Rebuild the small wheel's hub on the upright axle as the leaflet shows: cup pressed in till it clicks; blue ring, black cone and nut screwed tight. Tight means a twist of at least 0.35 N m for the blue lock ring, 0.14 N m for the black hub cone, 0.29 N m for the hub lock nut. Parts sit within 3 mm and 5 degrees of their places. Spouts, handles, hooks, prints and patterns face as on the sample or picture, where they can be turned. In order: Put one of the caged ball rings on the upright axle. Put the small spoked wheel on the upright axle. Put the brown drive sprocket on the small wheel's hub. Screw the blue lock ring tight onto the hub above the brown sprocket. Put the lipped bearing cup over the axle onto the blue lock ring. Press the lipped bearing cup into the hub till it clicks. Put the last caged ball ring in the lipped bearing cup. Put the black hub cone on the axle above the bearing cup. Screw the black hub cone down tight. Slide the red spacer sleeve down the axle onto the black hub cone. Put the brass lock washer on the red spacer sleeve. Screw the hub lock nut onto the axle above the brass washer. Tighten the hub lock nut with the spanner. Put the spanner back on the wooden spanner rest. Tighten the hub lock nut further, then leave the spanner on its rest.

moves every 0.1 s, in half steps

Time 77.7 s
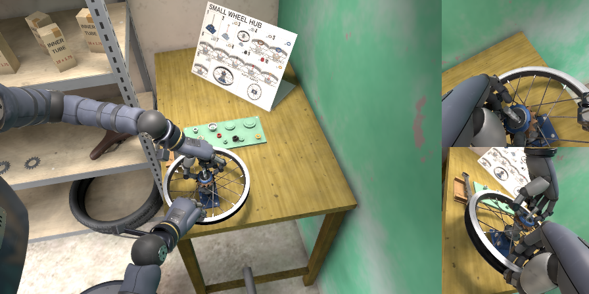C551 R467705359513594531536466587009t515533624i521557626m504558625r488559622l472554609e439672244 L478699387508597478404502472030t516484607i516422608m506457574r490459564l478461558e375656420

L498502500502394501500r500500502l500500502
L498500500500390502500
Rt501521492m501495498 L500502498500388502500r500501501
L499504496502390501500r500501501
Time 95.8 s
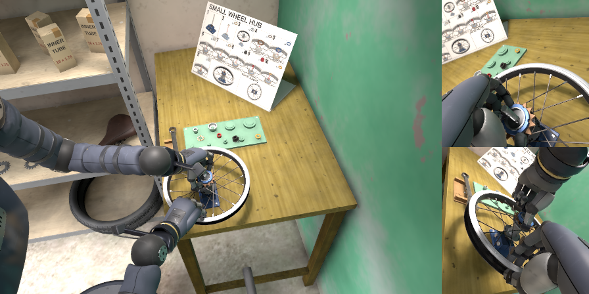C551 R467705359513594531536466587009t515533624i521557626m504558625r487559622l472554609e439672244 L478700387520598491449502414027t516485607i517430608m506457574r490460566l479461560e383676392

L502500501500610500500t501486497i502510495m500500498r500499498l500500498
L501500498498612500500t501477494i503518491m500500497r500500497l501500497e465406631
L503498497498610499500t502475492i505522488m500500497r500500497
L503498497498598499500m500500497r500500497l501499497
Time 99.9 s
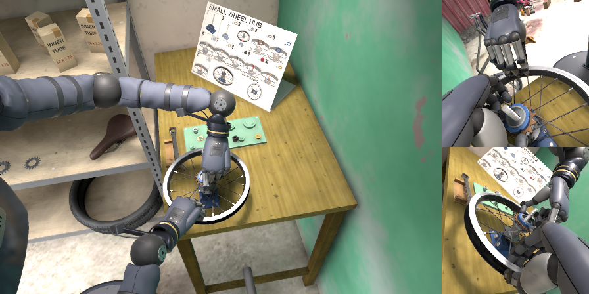C551 R466704359513594532535466587009t515534624i520557626m504558625r488560622l472554609e439672244 L478700387478597499499501600033t516487609i516421608m506456568r490460560l479461555e416643420

L500504502t497502501m500500505l501500503
Lm500500504r500500502l501500502
Lm500500502r500500502
L500504502500494500500t500499499r500500503l500500502
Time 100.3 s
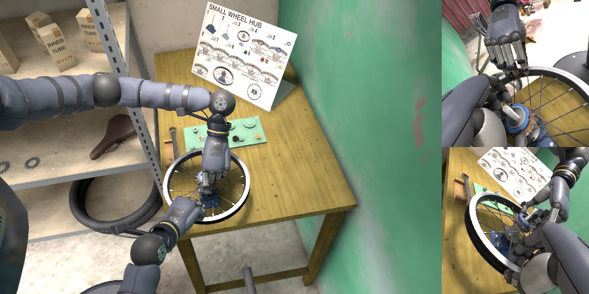C551 R466704359513594532535466587009t515534624i520557626m504558625r488560622l472554609e439672244 L478700387478597499499501600033t515487609i516422608m506456574r490460564l479461558e416643420

L499500502498466500500t500497499i500503499r500500501l500500501
L499496502498436500500t501493499i501506498m500500497r500500498l500499498
L499496502498424499500t501499498i500499500m500500501r500500501l501500500e423494538
L499498502498424499500i500497501m500500501l500500501
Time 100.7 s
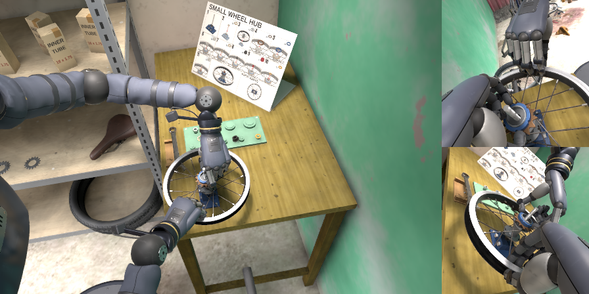C551 R466705359513594531536466587009t515533624i520557626m504558625r488559622l472554609e439672244 L478699387480597490461501592026t516482608i516425606m506456573r490460564l479461558e404643426

L498504500498430500500t500502499r500500502
L500506498498444499500i500499500
L500504500500468498500
L500502500
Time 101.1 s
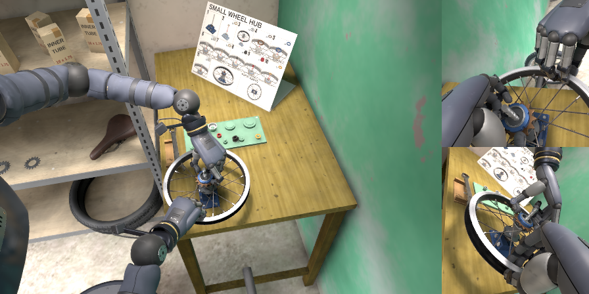C551 R466704359513594531536466587009t515533624i520557626m504558625r488559622l472554609e440673244 L478700387486597482427503569030t516484607i516422607m506456574r490460566l478461560e393641430

hold
hold
Lt500496499i500504500
Lt500495499i500505500
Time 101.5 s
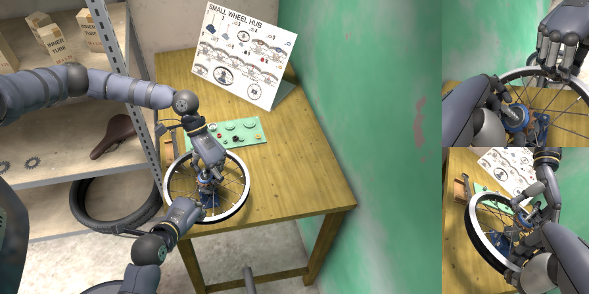C551 R467704359513594531536466587009t515533624i520557626m504558625r488559622l472554609e440673244 L478700386486597482427503568029t516483607i516423607m506456574r490460566l478461560e393641430

Lt501495500
Li501505500
L500500500500504500500t500497500i500504499
L500500500500508500500t501487496i502513495m500500497r500500497l501500498
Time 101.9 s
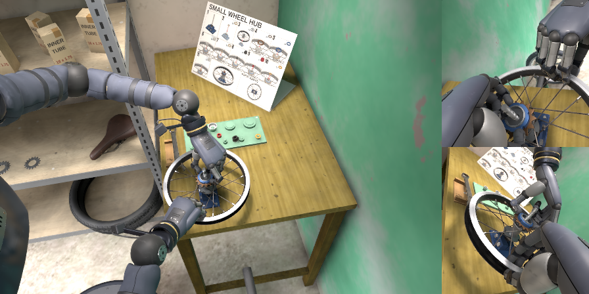C551 R466704359513594531536466587009t515533624i520557626m504558625r488559622l472554609e440673244 L478700387486597482428503569023t516480607i517427608m506456574r490460566l478461560e393642430

L500500500500518500500t502478492i504521490
L500500498500528500500t502476491i504523489m500500497r500500497l501499497
L501500498500530500500t502475490i505525488m500500497r500500497
L501500498500530500500t502474489m500500497r500500497l501500498
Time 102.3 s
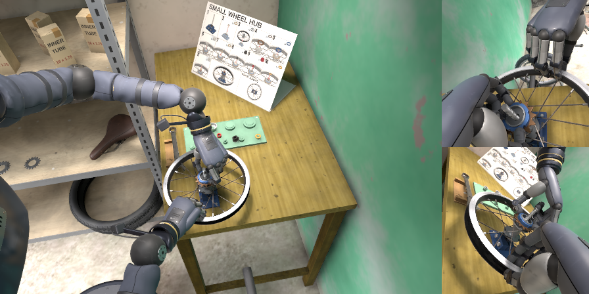C551 R466704359513594531536466587009t515533624i520557626m504558625r488559622l472554609e439673244 L478700387483597485441503581022t517479607i516427607m506456570r490460562l479460557e398643428

L500502498500532500500m500500497r500500497l500500498
L500502498500532500500t501474488m500500497r500500497l500500498
L500502498500532500500
L500502498500530500500m500500497r500499497l500499498
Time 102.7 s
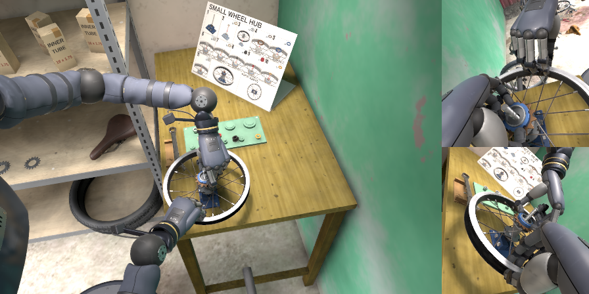C551 R466704359513594531536466587009t515533624i520557626m504558625r488559622l472554609e439673244 L478700387480597489462503593022t518479607i517427608m506456567r490460559l479460554e405644425

L500502498500526502500
R500500500 L500502498500522500500m500500497l500499498
L500502498500514500500
Lm500499498r500499499l500499499
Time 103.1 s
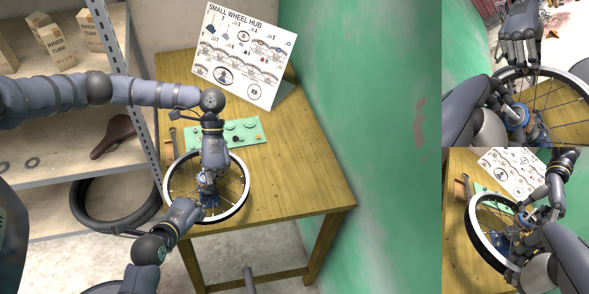C551 R466704359513594531536466587009t515533624i520557626m504558625r488559622l472554609e439673244 L478700387479597493478502597022t517479607i517427608m506456563r490459557l478459552e410644423

hold
hold
Lr499498499
L500500500
hold
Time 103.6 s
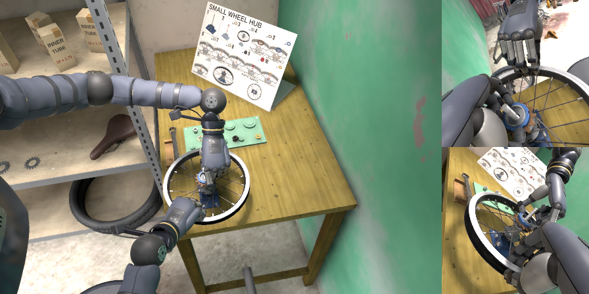C551 R466704359513594531536466587009t515533624i520557626m504558625r488559622l472554609e439673244 L478700387478597493478502598023t517479607i517427608m506455562r490457556l478458551e410644423

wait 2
Lt500480492i503520491
Lt500493498i501507498
Lt500501500i500499500
Lt500502500i500498500
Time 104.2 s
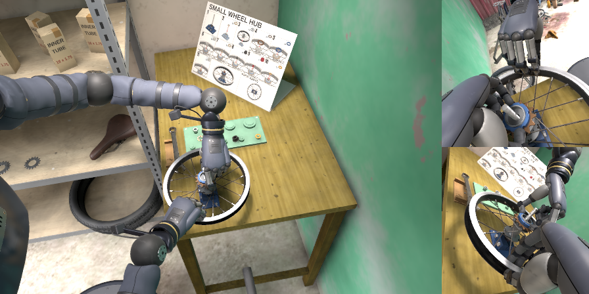C551 R466704359513594531536466587009t515533624i520557626m504558625r488559622l472554609e439673244 L478700387478597493478502597024t517480607i517426608m506455562r490457556l478458551e410644423

Lt499504500i500496500
Lt499504500i500496500
Lt499504500i500496500m500501505r500502504l501502503
Lt499502500m500502507l500501503
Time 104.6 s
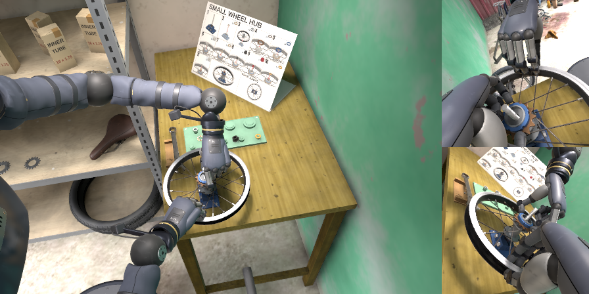C551 R466704359513594531536466587009t515533624i520557626m504558625r488559622l472554609e439673244 L478700387479597493478502597030t516484607i517422608m506456565r490458558l478459553e410644423

Lm500502508r500502507l500501504
Li499500500m500500506r500500504
Lt500501500m500499505r500500504
Ll500500502
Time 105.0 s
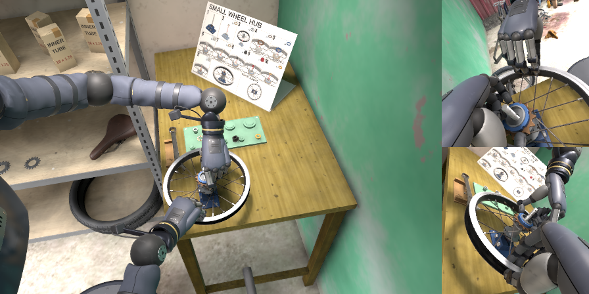C551 R466704359513594531536466587009t515533624i520557626m504558625r488559622l472554609e439673244 L478700387479597493478502597031t516485607i516421608m506457573r490459563l478460556e410644423

Lr500500502
Lr500500502
Ll501500501
L500500500500494500500t500499500i500501500r500501501l501501502
L499496502500458500500l501500501
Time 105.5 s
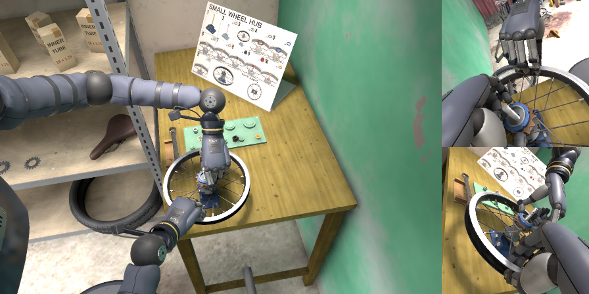C551 R466704359513594531536466587009t515533624i520557626m504558625r488559622l472554609e439673244 L478700386479597492472502596030t516484607i516422608m506456574r490460566l478460559e409644423

Rt503521492r499500500 L497494503500418500500l500501501
L495496503500404500500l500501501
L497498503500404500500
L498500500500408500500l501500500
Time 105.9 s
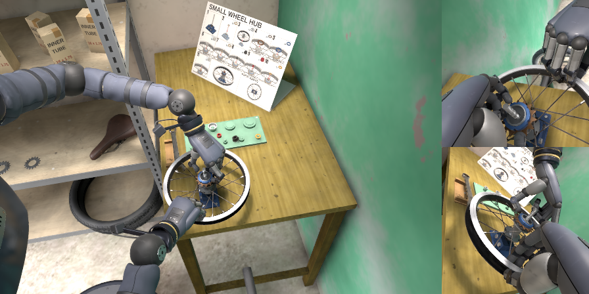C551 R466704360513594531535466587009t515533624i520557626m504558625r487560622l472554609e440673244 L478699387489597481416501555030t516484607i516422608m506456574r490460566l478461560e391641430

L499500496498416499500e437502504
L499500494498420499500e440548473
L498500499500418500500e446574453
L499500502500414500500
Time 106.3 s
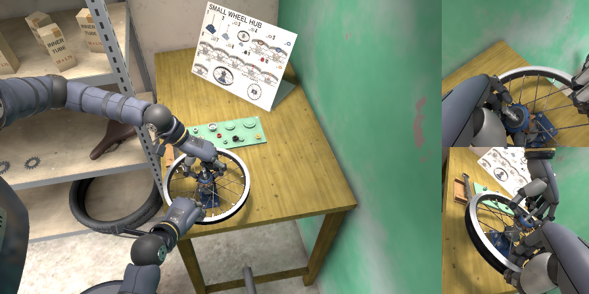C551 R466705359513594531535466587009t515533624i520557626m504558625r487560622l472554609e439673244 L478699386503597477400502496030t516484607i516422608m506456574r490460566l479461559e378648427

L499500502500408500500
L499502502500402502500
L498502500500398502500
L498502499500396502500
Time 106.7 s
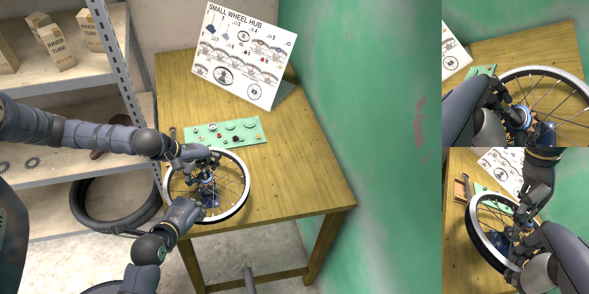C551 R466704359513594531536466587009t515533624i520557626m504558625r487560622l472554609e440673244 L478699387518597484429502430030t516484607i516422608m506456574r490460566l479461559e376667407

L500502498500398502500
L499504496501400504500
L499508494501410504500
L498510492501428504500e563512436
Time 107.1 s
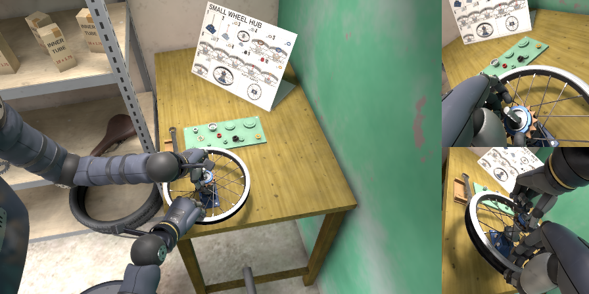C551 R466704359513594532536466587009t515534624i520557626m504558625r487560622l472554609e440673244 L478700388524597499491501400030t516484607i516422608m506456574r490460566l479461559e388679382

L499506494501458504500e542500476
hold
L500502500
hold
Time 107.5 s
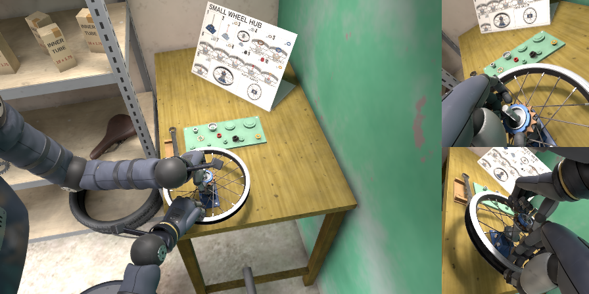C551 R466704359513594531535466587009t515534624i520557626m504558625r487560622l472554609e439673244 L478700387523597503503502400030t516484607i516422608m506456574r490460566l479461559e393679379

hold
Rt501520492r500499500
L502502500
hold
hold
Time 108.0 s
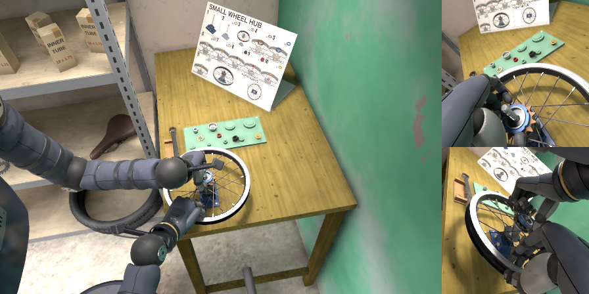C551 R466704359513594531536466587009t515534624i520557626m504558625r487560622l472554609e439673244 L478700387522597502503502400030t516484607i516422608m506456574r490460566l479461559e393679379

Lt500501500i500503499
L500500500500504500500i501504500
L500500500500514500500i501505500
L500502502500528500500i501505500
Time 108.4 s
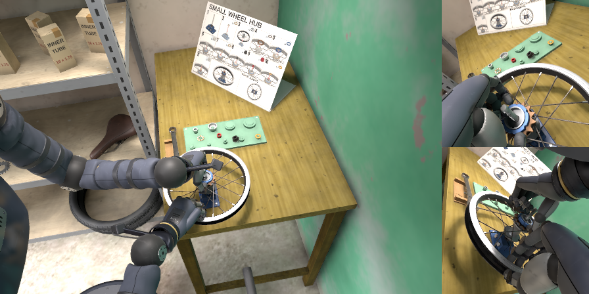C551 R466705359513594532536466587009t515533624i520557626m504558625r487560622l472554609e439673244 L478700387523597501498502400028t516485607i517426608m506456574r490460566l479461559e392679380

L500502502500562500500i501505500
L500502502500588500500i500505500e432470598
L499500502500576498500t500495499i500504498
L500500500500472500500t501484497i502512494m500500497r500499498l500500498
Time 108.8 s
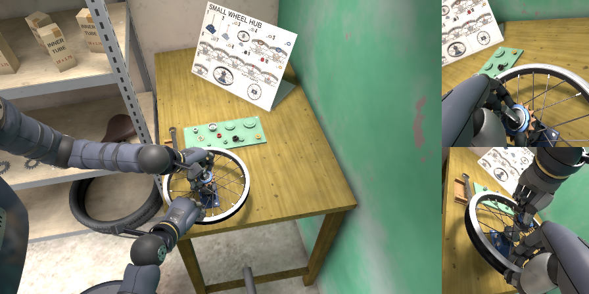C551 R466705360513594531535466587009t515533624i520557626m504558625r487560622l472554609e439673244 L478701388521597490449502414026t517484607i517430608m506456574r490460566l479461559e381674396

L501500498t501476493i504520489r500500497
Lt502474492i504521489m500500497r500500497l501500497
Rt501520493m500494497r501496499 L502500500t503474490i505524487m500500497r500500497
Lm500500497r500500497l501499498
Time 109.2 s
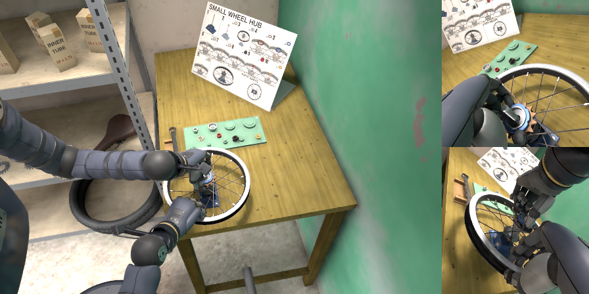C551 R466704359513594532535466587009t515534623i520557626m504558625r487559622l472554609e440673244 L478700387522597496472502404023t516481608i517430607m506456570r490460563l479461556e386677388

L502500500500502500500m500500497r500500497l500500498
L504500499500512500500t501474489m500500497r500500497l500500498
L504500501500522500500
L504502501500524500500i505525486m500500497r500499497l500499498
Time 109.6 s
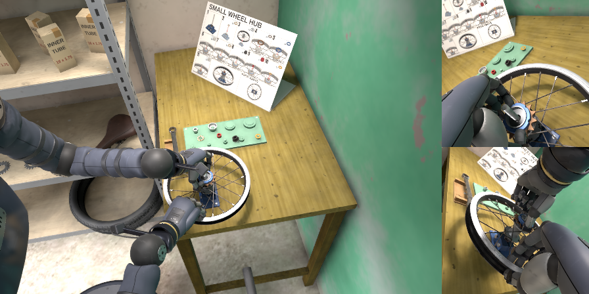C551 R466704360513594532535466587009t515534624i520557626m504558625r488559622l472554609e440673244 L478700387521598494463502407023t517481608i517430608m506456566r490460559l479460554e384676390

L504502501500524500500
L504502499500526500500
L504500499500524498500m500499498r500499499l500499498
L504500499500520498500
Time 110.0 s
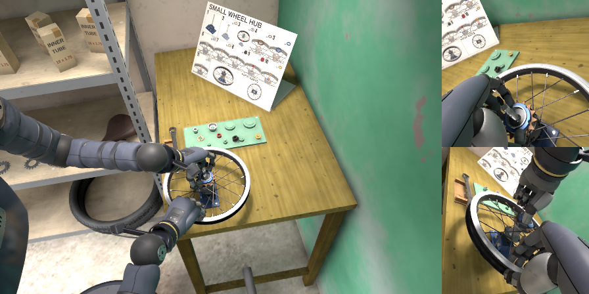C551 R466704360513594531535466587009t515533624i520557626m504558625r488558622l472554609e440673244 L478700387520597490447502415023t517481608i518430608m506456564r490459557l478459552e381674396

L504500499500516500500
Lr499499499
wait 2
L502500500
hold
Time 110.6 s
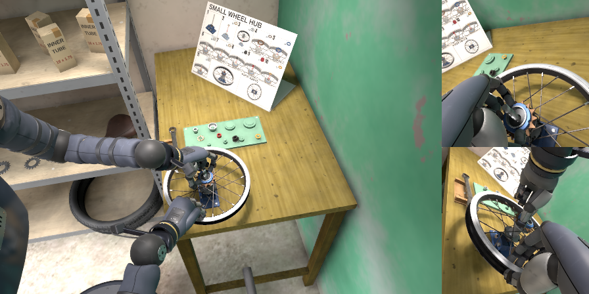C551 R466704359513594531535466587009t515533624i520557626m504558625r488558622l472554609e439673244 L478700387519597489441502419023t517481608i518430608m506455563r489458556l478459551e379673398

hold
hold
L500500500
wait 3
Lt501479492i503521490r500499500
Lt500492497i500509497
L502500500t500501500i499500500r500501500
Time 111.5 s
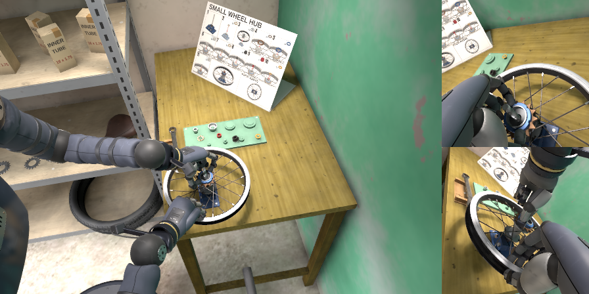C551 R466704359513594531535466587009t515533624i520557626m504558625r488558622l472554609e440673244 L478700387519597489441502419023t516480608i520429608m506455563r490457556l478459551e379673398

Lt500502500i499498500r500501500
Lt499503500i500497500
Lt499504501i500496500
Lt499505502i499494500m500501505r500502502l500501501
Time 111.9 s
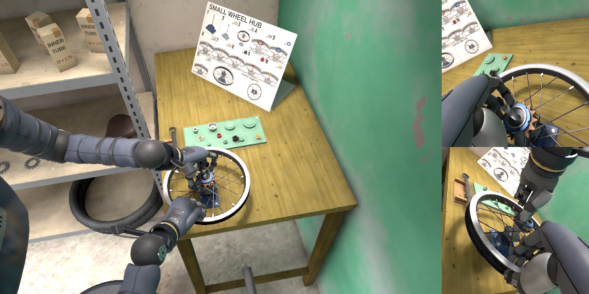C551 R466704359513594531535466587009t515533624i520557626m504558625r488558622l472554609e440673244 L478700387519597489441502419028t516484608i518426608m506455563r490458556l478459551e379673398

Li498495499m500502507r500501506l501502505
Lm500502508r500501506l500501504
Lt500502500m500500506l500499504
Lm500499504r500500502l501501504
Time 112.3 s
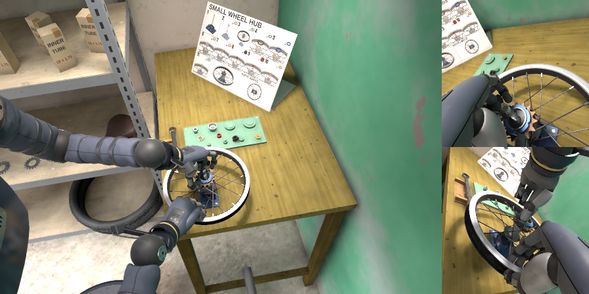C551 R466705359513594531535466587009t515533624i520557626m504558625r488558622l472554609e439673244 L478700387519597489441502419032t515487609i516421607m506457572r490460562l478460555e379673398

Li500501500r500500502l501501504
Lr500500502
Lm500500501r500500502
L500502498r500500502
L501502498500500498500t499500500
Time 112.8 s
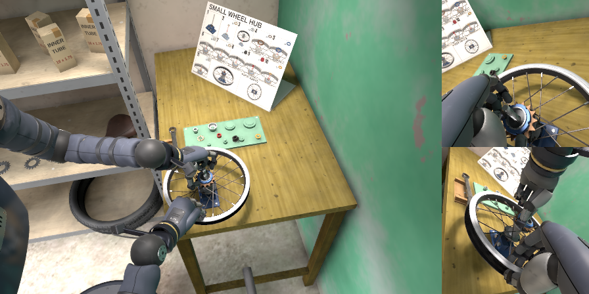C551 R466705359513594531535466587009t515533624i520557626m504558625r488558622l472554609e439673244 L478700387519597489441502419033t516487608i516422607m506456574r490460566l479461559e379673398

Lt499500501
hold
Rt502521492r500497499 Lt500500501
L500504500
Lt501496498i500503500
R500500500 L500504500500502500500t501495498i500505500
